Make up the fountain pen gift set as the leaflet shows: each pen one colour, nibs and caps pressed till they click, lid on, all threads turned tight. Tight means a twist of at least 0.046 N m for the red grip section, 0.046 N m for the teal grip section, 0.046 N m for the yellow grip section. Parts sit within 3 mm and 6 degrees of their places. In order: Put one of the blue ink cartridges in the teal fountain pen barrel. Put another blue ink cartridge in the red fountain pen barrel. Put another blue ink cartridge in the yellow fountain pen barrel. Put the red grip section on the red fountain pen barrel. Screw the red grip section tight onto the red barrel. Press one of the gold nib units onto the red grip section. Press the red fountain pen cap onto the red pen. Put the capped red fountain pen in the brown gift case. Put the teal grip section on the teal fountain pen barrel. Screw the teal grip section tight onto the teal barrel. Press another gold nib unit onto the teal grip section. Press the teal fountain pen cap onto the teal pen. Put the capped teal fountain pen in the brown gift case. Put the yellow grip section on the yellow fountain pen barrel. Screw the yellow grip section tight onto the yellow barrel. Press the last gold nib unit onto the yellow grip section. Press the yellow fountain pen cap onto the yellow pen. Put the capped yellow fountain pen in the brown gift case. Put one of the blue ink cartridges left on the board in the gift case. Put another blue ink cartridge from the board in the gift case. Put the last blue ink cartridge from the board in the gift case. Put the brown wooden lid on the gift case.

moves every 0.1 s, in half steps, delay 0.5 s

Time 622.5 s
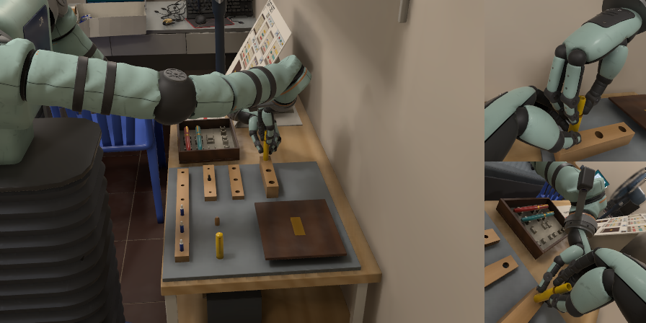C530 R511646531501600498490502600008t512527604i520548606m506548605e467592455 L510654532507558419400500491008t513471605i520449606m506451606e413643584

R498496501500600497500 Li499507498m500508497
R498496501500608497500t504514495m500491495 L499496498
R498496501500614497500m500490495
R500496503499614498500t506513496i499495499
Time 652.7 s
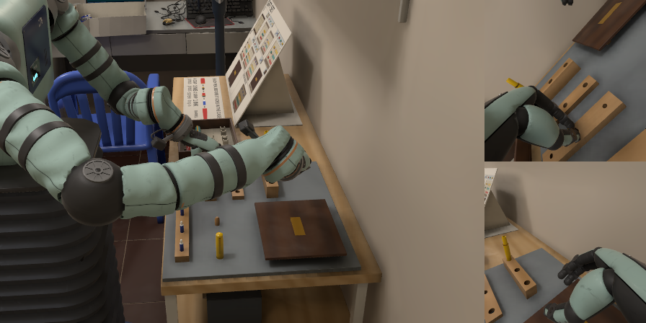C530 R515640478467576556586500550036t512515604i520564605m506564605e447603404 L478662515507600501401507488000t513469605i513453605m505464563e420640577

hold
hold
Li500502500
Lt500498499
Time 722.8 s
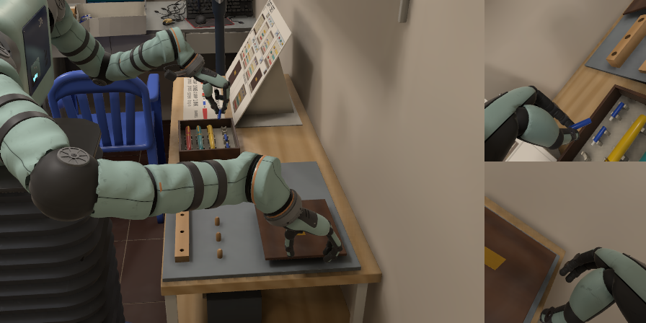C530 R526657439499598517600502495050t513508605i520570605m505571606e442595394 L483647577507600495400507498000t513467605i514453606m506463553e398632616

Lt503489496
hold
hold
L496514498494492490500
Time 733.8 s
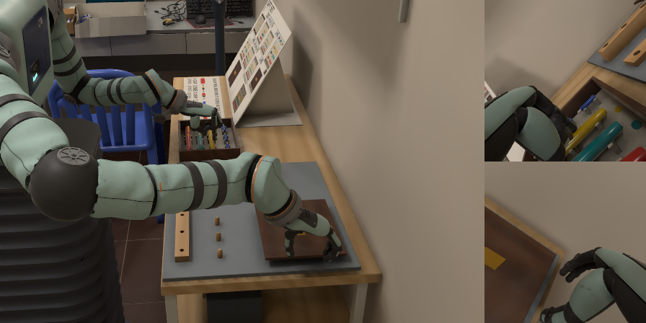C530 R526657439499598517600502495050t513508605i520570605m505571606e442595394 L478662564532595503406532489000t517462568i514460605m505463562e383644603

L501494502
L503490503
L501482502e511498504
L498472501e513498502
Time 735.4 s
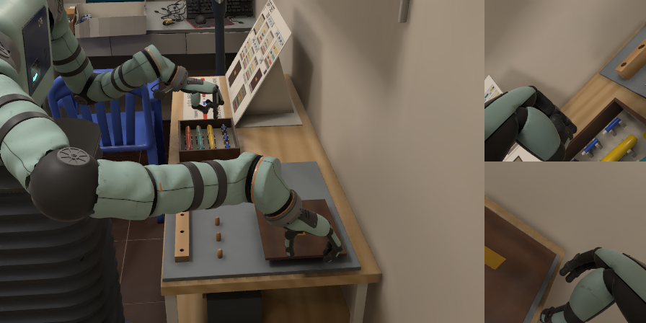C530 R526657439498598517600502495050t513508605i520570605m505571606e442595394 L479647564532595503406532489000t517462568i514460605m505463562e390644602

Lt496545523i500462497
Lt498534508
Lt499519500
Lt500508498
hold
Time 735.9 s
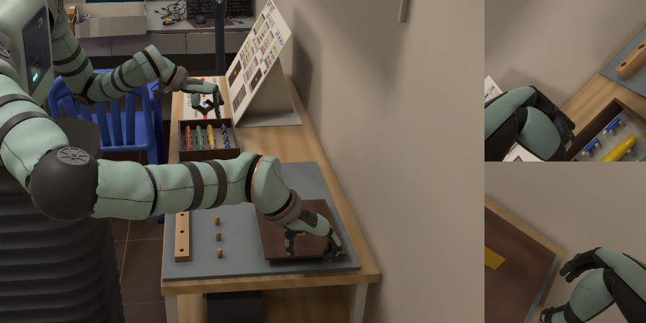C530 R526657438499598517600502495050t513508605i520570605m505571606e442595394 L479647564532595503406532489002t516468589i513442608m505463562e390644602

hold
R498496501 L510484484498500501500t500493501i500506501
L523468465497500503500t500488501i500512501
R500496500 L534454444495500507500t500484501i500512500
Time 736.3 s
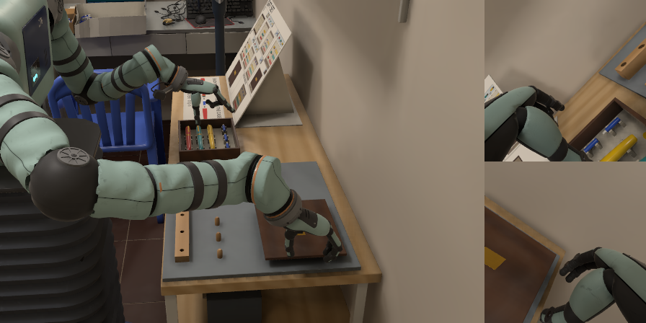C530 R526657439499598517600502495050t513508605i520570605m505571606e442595394 L479647564532595503406532489057t513509604i513413605m505463562e390644602

L544446431495500510500t500487500
L552450416493500511500t500495500i500501499e599488410
L557462407491502511500t500496500i500503500e603466436
L560484401491502511500t500494500i500506500e604446474
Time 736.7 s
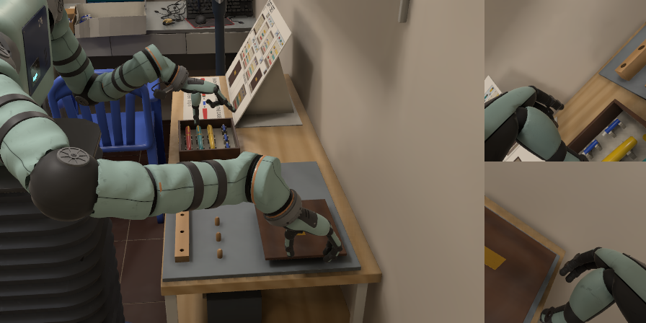C530 R526657439499598517600502495050t513508605i520570605m505571606e442595394 L481645561531595503406531489054t513507604i513416606m505463562e395645597

L561506403492500512500t500498500i500503500e595438487
L561520405489502512500t500497500i500503500e587430488
L560526404489502512500t500502500i500499500e581426484
L558530405489502512500e577418473
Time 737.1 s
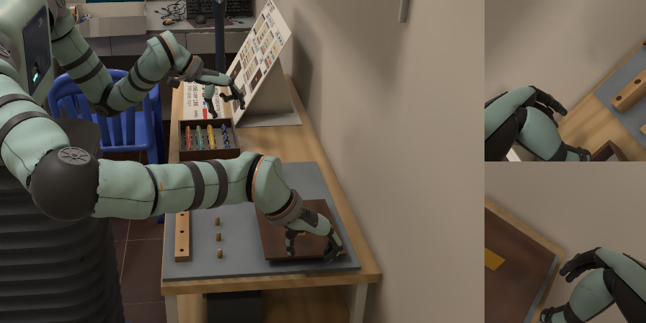C530 R527657438498598517600502495050t513508605i520570605m505571606e442594394 L491635544524597498404523488036t513494604i513426605m505463562e417642579

L560530407488502510500e567420456
L559526415489500509500e546434434
L551526425489500509500e529450423
L534536447491502505500
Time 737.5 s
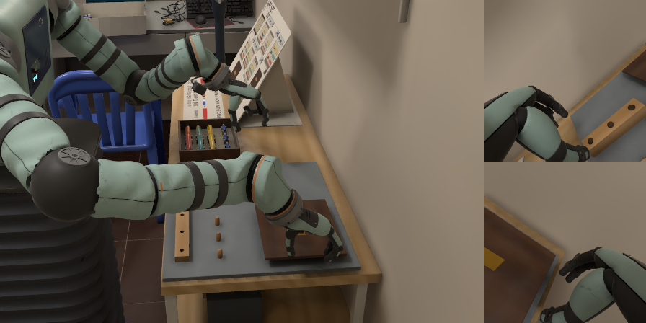C530 R527657438499598517600502495050t513508605i520570605m505571606e442594394 L505638521514599492402513488030t513490604i513430605m505463562e437627574

L518548472494502502500
L508546491
L501538502
L498520504
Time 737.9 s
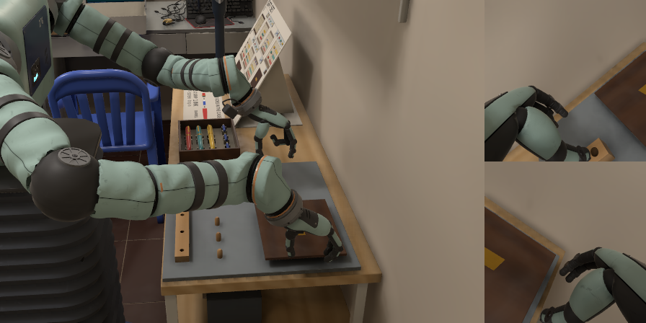C530 R527657438499598517600502495050t513508605i520570605m505571606e442594394 L518645500504599486401502487033t513492604i513429605m505463562e448612560

hold
hold
L497498503
hold
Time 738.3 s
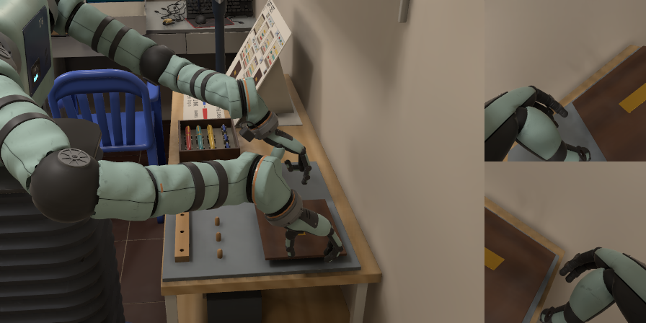C530 R527657438499598517600502495050t513508605i520570605m505571606e442594394 L522655493501599484401499488033t513492604i513429605m505463562e447611553

hold
L498496504
L497496505
hold
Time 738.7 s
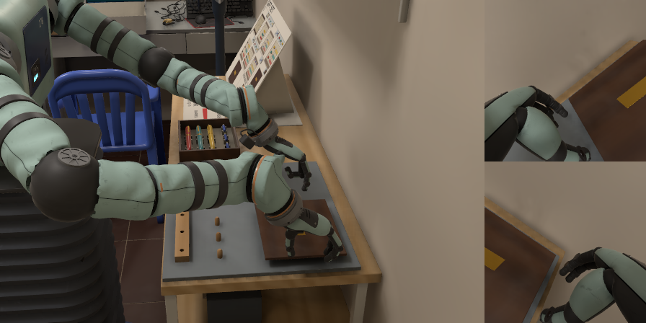C530 R527657438499598517600502495050t513508605i520570605m505571606e442594394 L522657493502599483401500488033t513492604i513429605m505463562e447612554

hold
hold
R495508504 L496506501
R494520508 L494518500
R495520510 L496520498
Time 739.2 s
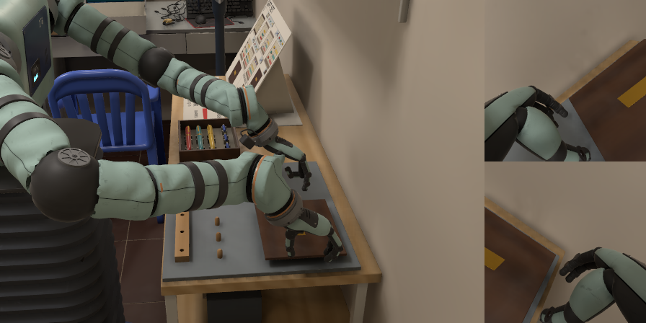C530 R527657438499598517600502495050t513508605i520570605m505571606e442594394 L522657494502599483401500488033t513492604i513429605m505463562e447612554

R497516508 L497516497
R496510511 L498510494
R496504514 L498504489e505484485
R496498517 L498498489e508478485
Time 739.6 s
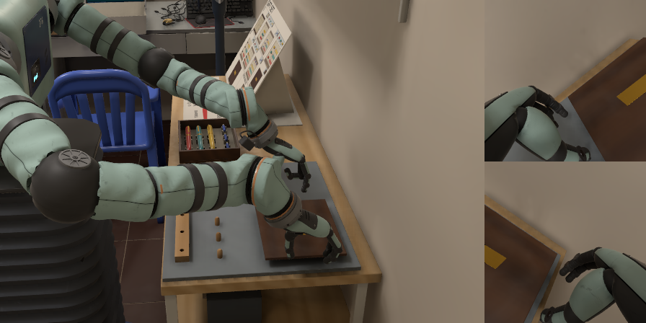C530 R526659439498598517600502495050t513508605i520570605m505571606e442596395 L521659493502599483401500488033t513492604i513429605m505463562e446613554

R496496517 L499496490e505482485
R497496515 L498496489e504484483
R496496517t504499500 L497496487e504486483
Lt506500501
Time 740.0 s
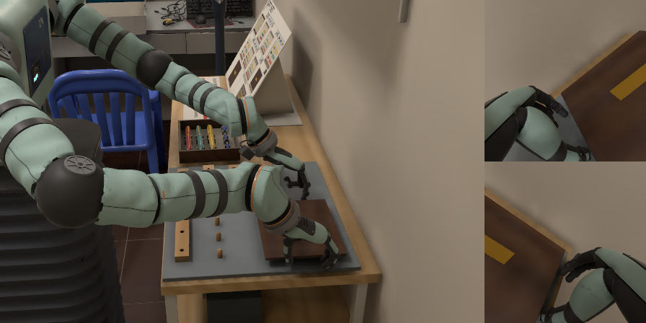C530 R526663441498598517600502495050t513508605i520570605m505571606e442598396 L522663491502599483401500488033t512492604i513429605m505463562e446612551

Rt507498501i502500501 Lt508500501
Rt508498501i503500501 Lt509499501
Rt510497501 Lt510499501
R498494513i504499500 L495492491t511499501i503501501
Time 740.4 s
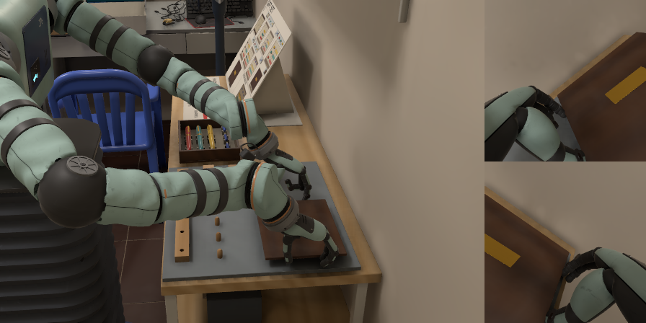C530 R526662443499599517600502495049t508509604i517571605m505571606e443598397 L522663490502599484401500488033t507492604i511429605m505463562e447609549

R498474513t511497500 L495472491t512499500e507486499
R496450514t512497500i505499500 L495450494t513500500i504501501e515474511
R490432525t513497500 L489432502t508499500i503504500e516476525
R483426538t513497500i505499500 L480424514t506494500i503508500m500500498e513486539
R468446561501498502500t513497500i505499500 L466446537496500501500t505489500i502512499m500500497e505506561
R460472582t513497500i505499500 L457474558t506491500i503509500
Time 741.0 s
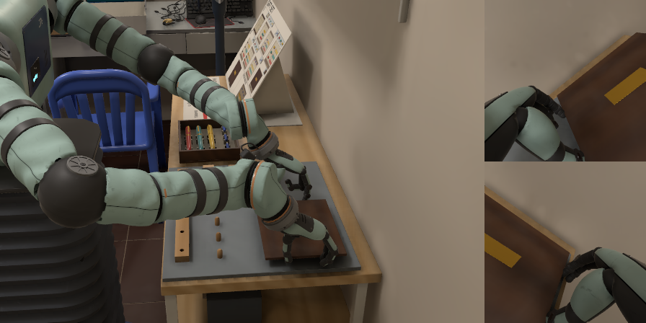C530 R526662443499599516600502495049t508509604i517571605m505571606e443597396 L522662490502599484401500488033t507492604i511429605m505463562e448608550

R455488592t513498500i505500500 L454488566t506495500i502507500m500500497
R454492594500498500500 L452494567t506499500i502504500m500500497e474534575
R453492593t513499500 L452494567t506500501i502503500
R452492594503496500500i504501500 L451494566t506501501
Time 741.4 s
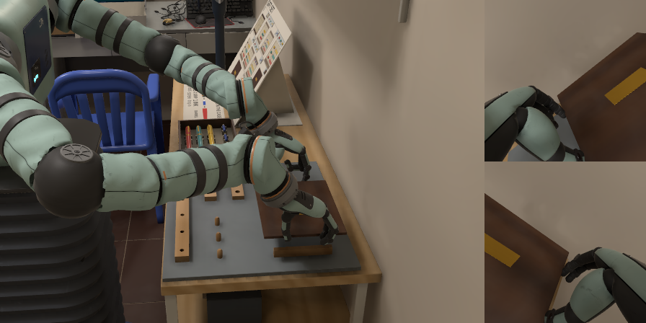C530 R524649446499599516600502495050t510508604i519570605m505571606e443591395 L520648494502599484401500487031t507491604i511430605m505463561e451606562

R450494593i504502500 L449494567498500501500i503503500
R453492593t513500499 L449496567t507502501m500500501
R453492593 L452496567i502503501m500500502
R452494594501498502500 L452496567496504501500
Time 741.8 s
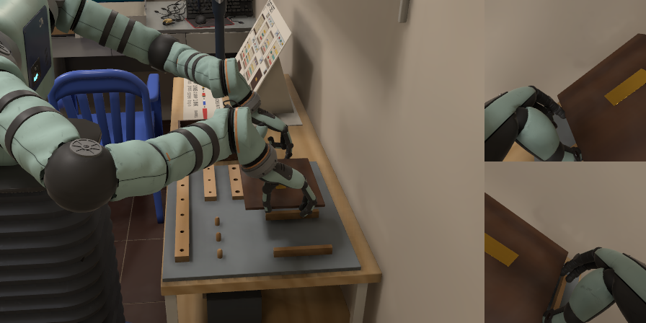C530 R515647463499599515600502495051t512507604i520569605m505571606e447594399 L511647511502599483401500487028t506488604i510429605m505463558e446613581

R450494593t513500500e532514565 L452494567i502503501m500500502e456494572
R452492591i503502500 L452494567498502501500t507503500m500500502
R452492591 L454494566498502501500
R452492591500498500500t514500500 L452494564t507502501
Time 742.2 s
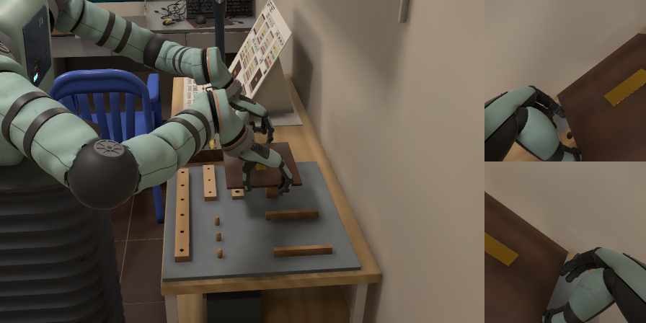C530 R506646481499599515600502496050t512507604i521570605m505571606e452598408 L501646528503598483401500485029t505488604i510428605m505463557e437616598

R451494590 L452494564497502500500t507500501i503506500
R452494588503498500500 L451496566t507499501i503507500m500500498
R452492588503498500500i504502500 L451496566
R452492588 L452494564t507501501i502505500m500500498
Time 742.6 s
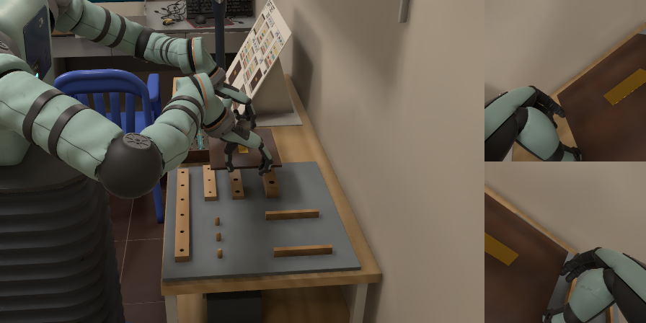C530 R497646499498599515600502496050t512508604i521570605m505571606e459601421 L492646546503598482401500485029t505488604i510427605m505464560e426614615

R452494588 L454496563498502501500t507502501
R454500582501498502500t515500500e499500585 L456502559i502504500
R467520560 L466520540t508503500m500500501
R479540534i503503501 L479540518
